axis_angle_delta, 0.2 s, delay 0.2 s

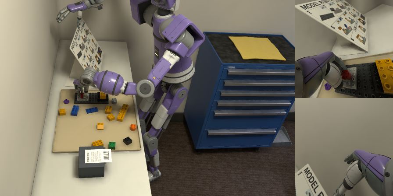R 476 -274 1206, 39 0 -92, 92 0 39, 96, tips 15 -12 123, 21 106 124, 4 106 125, -13 107 122. L 493 -10 897, 0 1 -100, -18 98 1, 29, tips 15 -25 124, 24 -70 125, 7 -68 125, -10 -43 56. Base. Camera 905 1318 1990, -42 -66 -62, -88 46 11

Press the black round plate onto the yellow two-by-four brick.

right position: 0.0 0.0 0.0; thumb: 0.0 0.0 0.0; ring: 0.0 0.0 0.0
left position: 0.0 0.0 0.0; gripper: 4.0; thumb: 0.0 0.6 0.0; index: 0.0 -0.5 0.0; middle: 0.0 -0.6 0.0; ring: 0.0 0.3 0.8
base: 0.0 0.0 0.0
